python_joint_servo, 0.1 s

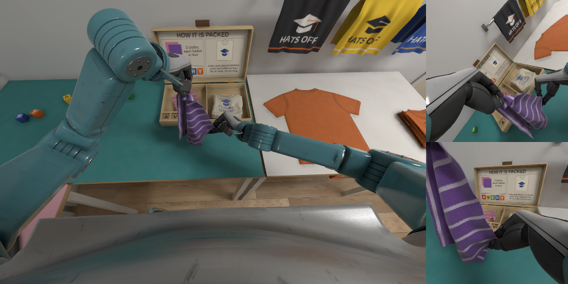R joints 40 36 -72 108 7 -43 105, 452 -18 906, 7 68 -73, 99 -10 0, 0, tips 15 40 126, 22 51 126, 5 51 126. L joints 52 17 -42 124 28 -107 40, 452 61 1099, 7 -2 -100, -95 32 -7, 0, tips 16 -43 122, 20 -56 125, 4 -54 123. Torso joints 382. Base. Head -3 61. Camera 110 -3 1420, 49 -2 -87, -4 -100 0
right.servo_j([0.697, 0.631, -1.265, 1.893, 0.124, -0.750, 1.838])
right.gripper.move(0.000)
right.move_thumb(0.015, 0.040, 0.126)
right.move_index(0.022, 0.051, 0.126)
right.move_middle(0.005, 0.051, 0.126)
left.servo_j([0.901, 0.294, -0.735, 2.162, 0.484, -1.870, 0.697])
left.gripper.move(0.000)
left.move_thumb(0.016, -0.043, 0.122)
left.move_index(0.020, -0.056, 0.125)
left.move_middle(0.004, -0.054, 0.123)
torso.move(0.382)
base.move(0.000, 0.000, 0.000)
head.move(-0.045, 1.062)

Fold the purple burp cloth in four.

right.servo_j([0.696, 0.631, -1.265, 1.892, 0.125, -0.748, 1.838])
right.move_thumb(0.017, 0.063, 0.118)
right.move_index(0.020, 0.036, 0.120)
right.move_middle(0.005, 0.044, 0.123)
left.servo_j([0.903, 0.294, -0.735, 2.161, 0.484, -1.870, 0.697])
left.move_thumb(0.017, -0.053, 0.118)
left.move_index(0.020, -0.046, 0.121)
left.move_middle(0.004, -0.053, 0.123)
